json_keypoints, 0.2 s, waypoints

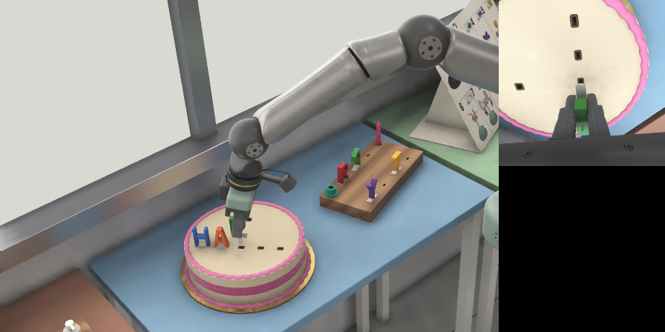R 412 607 909, 16 14 -98, -69 73 -1, 12. Camera -624 1233 1882, 69 -45 -56, -60 -80 -10
{"arm": {"points": [393.2, 590.6, 1026.5, 422.8, 595.4, 909.2, 400.8, 618.7, 908.9]}}

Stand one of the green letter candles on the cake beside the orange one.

{"arm": {"points": [393.2, 590.6, 1006.5, 422.1, 596.1, 889.1, 401.5, 617.9, 888.9]}}
